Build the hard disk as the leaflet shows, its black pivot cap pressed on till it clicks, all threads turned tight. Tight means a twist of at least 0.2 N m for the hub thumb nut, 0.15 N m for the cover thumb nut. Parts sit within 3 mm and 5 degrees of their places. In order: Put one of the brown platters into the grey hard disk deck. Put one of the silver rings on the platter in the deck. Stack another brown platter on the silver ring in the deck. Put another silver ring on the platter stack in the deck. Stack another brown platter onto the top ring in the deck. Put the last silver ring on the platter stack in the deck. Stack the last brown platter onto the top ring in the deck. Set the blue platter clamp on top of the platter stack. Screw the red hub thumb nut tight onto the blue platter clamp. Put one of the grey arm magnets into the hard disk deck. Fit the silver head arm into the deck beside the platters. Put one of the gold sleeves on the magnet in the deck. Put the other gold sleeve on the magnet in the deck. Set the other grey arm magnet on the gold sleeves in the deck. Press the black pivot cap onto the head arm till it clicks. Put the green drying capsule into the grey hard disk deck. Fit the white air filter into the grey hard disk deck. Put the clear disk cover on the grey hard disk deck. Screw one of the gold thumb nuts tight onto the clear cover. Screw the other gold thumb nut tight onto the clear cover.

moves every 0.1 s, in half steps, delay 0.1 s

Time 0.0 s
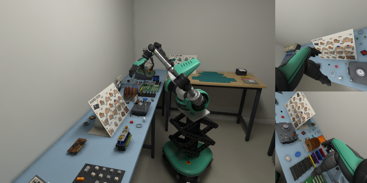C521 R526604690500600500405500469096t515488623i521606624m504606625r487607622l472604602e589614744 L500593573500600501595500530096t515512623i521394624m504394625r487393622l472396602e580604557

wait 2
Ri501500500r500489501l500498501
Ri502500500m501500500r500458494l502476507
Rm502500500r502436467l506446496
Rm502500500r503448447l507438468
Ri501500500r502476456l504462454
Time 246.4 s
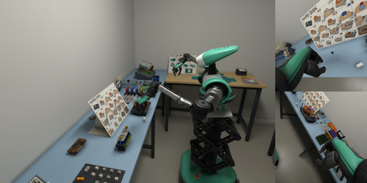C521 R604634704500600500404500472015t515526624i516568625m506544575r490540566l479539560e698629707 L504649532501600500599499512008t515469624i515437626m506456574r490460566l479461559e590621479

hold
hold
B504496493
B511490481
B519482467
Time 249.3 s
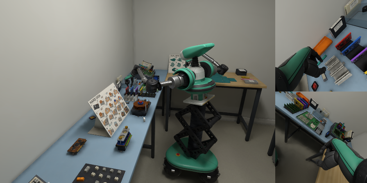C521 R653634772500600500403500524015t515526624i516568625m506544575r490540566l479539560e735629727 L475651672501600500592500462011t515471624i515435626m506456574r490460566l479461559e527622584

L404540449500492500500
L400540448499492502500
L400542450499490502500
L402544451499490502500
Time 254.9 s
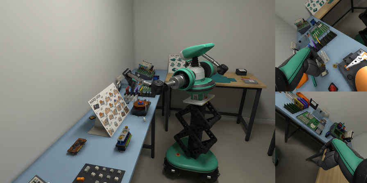C521 R653634772500600500403500524015t515526624i516568625m506544575r490540566l479539560e735629727 L489650642499600500460499408002t515467624i516444626m506456566r490459559l479460553e536619567

L578508475501580496500
L574514474501580498500
L572518473499582498500
L572524475499582498500
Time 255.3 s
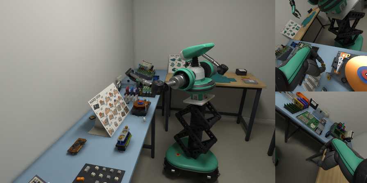C521 R653634772500600500403500524015t515526624i516568625m506544575r490540566l479539560e735629727 L505652637499600500416499445002t515467624i516444626m506456566r490459559l479460553e537618566

L567530476501580496500
L561536476501576496500
L547534480499564498500
L531530486499550498500
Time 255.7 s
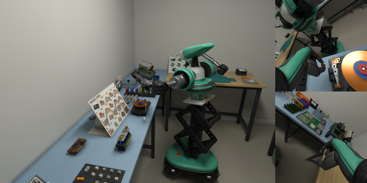C521 R653634772500600500403500524015t515526624i516568625m506544575r490540566l479539560e735629727 L520658631499600500400499500002t515467624i516444626m506456566r490459559l479460553e537619566

L514522494501528498500
L504516499
L502508501
hold
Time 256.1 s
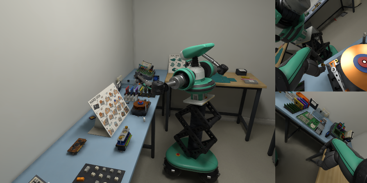C521 R653634772500600500403500524015t515526624i516568625m506544575r490540566l479539560e735629727 L524663629500600500403500524002t515467624i516444626m506456566r490459559l479460553e537620566

hold
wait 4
L501502498
L499506496
L499508496501500498500
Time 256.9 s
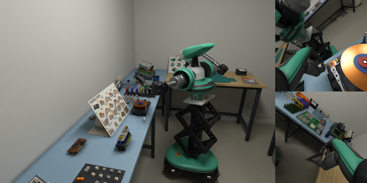C521 R653634772500600500403500524015t515526624i516568625m506544575r490540566l479539560e735629727 L524664629500600500403500523002t515467624i516444626m506456566r490459559l479460553e537620566

L501510496
L501508498
L501506498
L500506500
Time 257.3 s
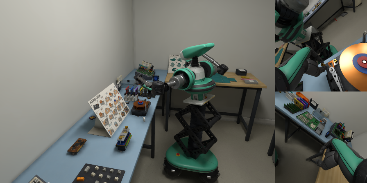C521 R653634772500600500403500524015t515526624i516568625m506544575r490540566l479539560e735629727 L524666629501600500403501523002t515467624i516444626m506456566r490459559l479460553e538619566

L500506500
L500506500
L500508500
L500510500
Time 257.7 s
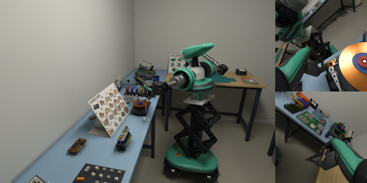C521 R653634772500600500403500524015t515526624i516568625m506544575r490540566l479539560e735629727 L524667629501600500403501523002t515467624i516444626m506456566r490459559l479460553e538619566

L500512500
L500512500
L500510500
L500510500
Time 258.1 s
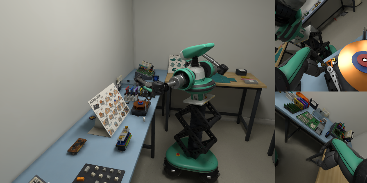C521 R653634772500600500403500524015t515526624i516568625m506544575r490540566l479539560e735629727 L524670629501600500403501523002t515467624i516444626m506456566r490459559l479460553e537620566

L500512500
L501512498
L501510498
L500508500
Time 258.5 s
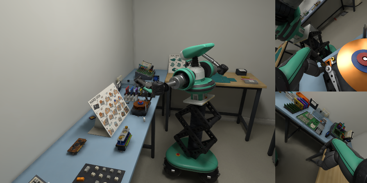C521 R653634772500600500403500524015t515526624i516568625m506544575r490540566l479539560e735629727 L524672628501600500403501523002t515467624i516444626m506456566r490459559l479460553e537620566

hold
hold
L500500500
hold
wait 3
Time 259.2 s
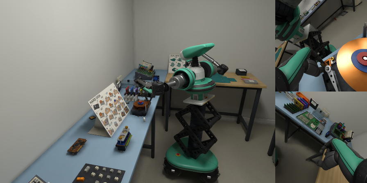C521 R653634772500600500403500524015t515526624i516568625m506544575r490540566l479539560e735629727 L524673629501600500403501523003t515467624i516443626m506456566r490459559l479460553e537620566

hold
Lt501495499i501504499
Lt500499500i500501500
Lt500501500i500499500
Lt500501500i500499500
Lt500502500i500498500
Lt500503500i499497500
Lt500503500i499496500
Lt500502500i499495500m500500502r500500502l500500502
Lt500499500m500500505r500500503l501502503
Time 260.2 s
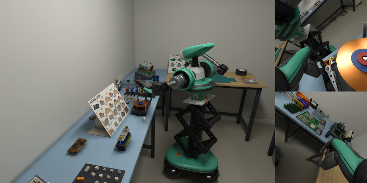C521 R653634772500600500403500524015t515526624i516568625m506544575r490540566l479539560e735629727 L524673629501600500403501523008t515471624i515439626m506456566r490459559l479460553e537620566

Lr500500504
L500498500m500500505r500499503l501501503
L500496500m500500502r500500502l500500502
L500488500m500500502r500500502
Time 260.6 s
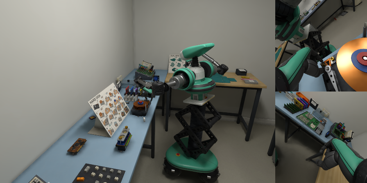C521 R653634772500600500403500524015t515526624i516568625m506544575r490540566l479539560e735629727 L524673629501600500403501523008t515470624i515436626m506457572r490459563l479462557e537620566

L500468500m500500502l500500502
L498450501500494500500r500500502
L488446505500472500500r500501501
L476448510500448500500r500501501
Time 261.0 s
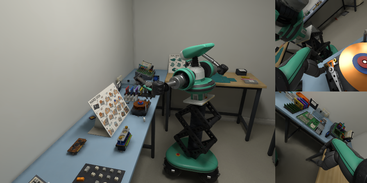C521 R653634772500600500403500524015t515526624i516568625m506544575r490540566l479539560e735629727 L524665629501600501402501519008t515469624i515436626m507457574r490459565l479462559e538619565

L463454514500430500500
L451460519500422500500
L443468523500420500500
L439476524498420501500
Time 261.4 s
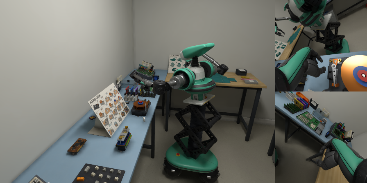C521 R653634772500600500403500524015t515526624i516568625m506544575r490540566l479539560e735629727 L515656632501600501405501468008t515469624i515436626m507457574r490460566l479461559e539617563

L436484525499420502500
L434490527499420502500
L434498527499420502500
L436504527499420502500
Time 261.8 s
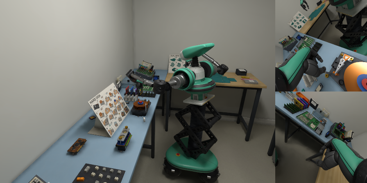C521 R653634772500600500403500524015t515526624i516568625m506544575r490540566l479539560e735629727 L501653638501600500440501420008t515469624i515436626m507457574r490460566l479461559e540616563

L436510525499420504500
L436516525499420504500
L436522525501420504500
L439526524501420502500
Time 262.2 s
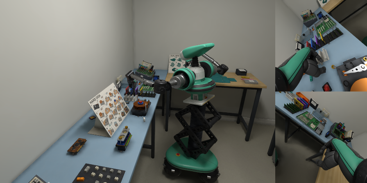C521 R653634772500600500403500524015t515526624i516568625m506544575r490540566l479539560e735629727 L487655644501600500495500400008t515469624i515436626m507457574r490460566l479461559e541615561

L445534524499420502500
L450540523499420504500
L455546520499422504500
L460552517499422504500
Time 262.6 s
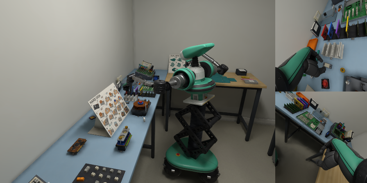C521 R653634772500600500403500524015t515526624i516568625m506544575r490540566l479539560e735629727 L475662648501600500552500415008t515469624i515436626m507457574r490460566l479461559e540616562

L468558516499420502500
L478560512499424502500
L488552507499436504500
L494542505497452503500
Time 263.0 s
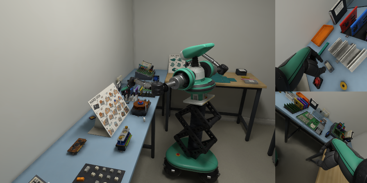C521 R653634772500600500403500524015t515526624i516568625m506544575r490540566l479539560e735629727 L469674651501600501590500456008t515469624i515436626m507457574r490460566l479461559e537621567

L498528501498474501500
L500516500
hold
L502502501
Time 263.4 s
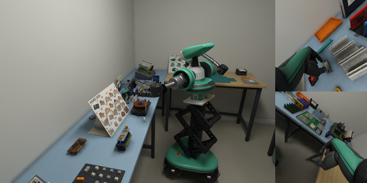C521 R653634772500600500403500524015t515526624i516568625m506544575r490540566l479539560e735629727 L468679651500600500596500471008t515469624i515436626m507457574r490460566l479461559e535625570

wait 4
L500500500
hold
hold
L500502500t500503500i500498499
L500506500t500508500i500493499
L500508500t500513500i500487500
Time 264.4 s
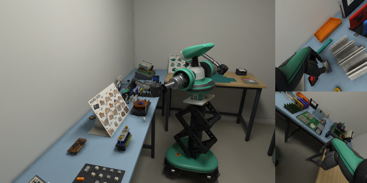C521 R653634772500600500403500524015t515526624i516568625m506544575r490540566l479539560e735629727 L468679651500600500596500471009t515470624i515436626m507457574r490460566l479461559e535625570

L500508500t500517500i500483500
L498506499t500518500i500482500
L498506499500498500500t500514500i500487500
L498506499i500492500
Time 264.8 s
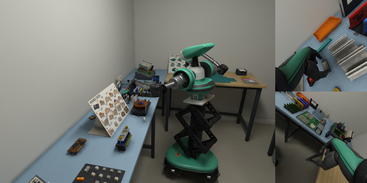C521 R653634772500600500403500524015t515526624i516568625m506544575r490540566l479539560e735629727 L468681651500600500596500471035t515487625i515418625m506457574r490460566l479461559e535626570

L500506500
L500506500
L500506500
L498506499
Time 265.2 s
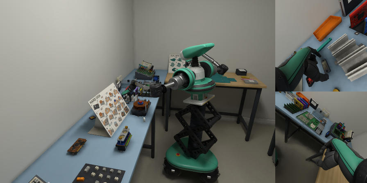C521 R653634772500600500403500524015t515526624i516568625m506544575r490540566l479539560e735629727 L468682651500600500596500472047t515496624i515411625m506457574r490460566l479461559e534626571

L498508499e501496498
L500508500e501494498
L500508500
L500516500
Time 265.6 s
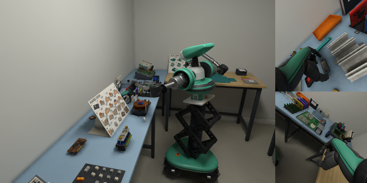C521 R653634772500600500403500524015t515526624i516568625m506544575r490540566l479539560e735629727 L468684651500600500596500472047t515496624i515411625m506457574r490460566l479461559e534626571

L500522500
L500514500
hold
hold
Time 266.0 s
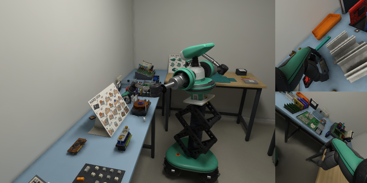C521 R653634772500600500403500524015t515526624i516568625m506544575r490540566l479539560e735629727 L468687652499600500596501472047t515495624i515411625m506457574r490460566l479461559e534627571

hold
L501506498t500496500i500505500
L501504498
hold
L500504500t500496500i500506500
Lt500496500
L500504500500500500500t500496500i500506500
Lt501496500i501506500
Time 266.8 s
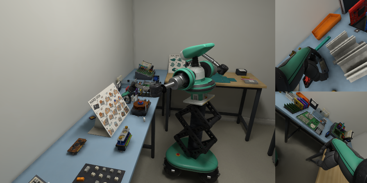C521 R653634772500600500403500524015t515526624i516568625m506544575r490540566l479539560e735629727 L468687652499600500596501472041t515492624i514415625m506457574r490460566l479461559e534627571

L501504498i501506500
Lt501496500i501506500
Lt500496500i500505500
Lt500501500i500505500
Lt500497500i500503500
Lt501492500i501507500m500500497r500500497l500499498
Ll501500497
Li501508500m500500497r500500497l501500497
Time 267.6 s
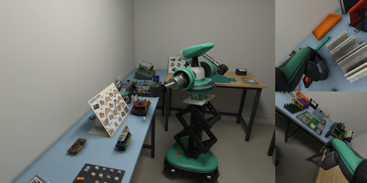C521 R653634772500600500403500524015t515526624i516568625m506544575r490540566l479539560e735629727 L468686652499600500596501472037t515490624i515420625m506457574r490460565l479461559e534626571

Lm500500497r500500497l501499497
hold
Lt500492499m500500497r500500497l500500498
Lm500500497r500500497l500500498
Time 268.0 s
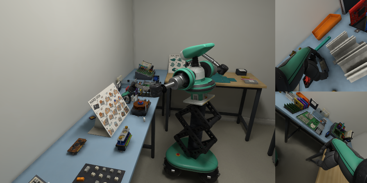C521 R653634772500600500403500524015t515526624i516568625m506544575r490540566l479539560e735629727 L468686652499600500596501472036t515489625i515420626m507456569r491460561l479460555e534626571

L500502500
L500492500t500493500m500500497r499499498l500499499
L502474499501502498500
L505444497500514500500
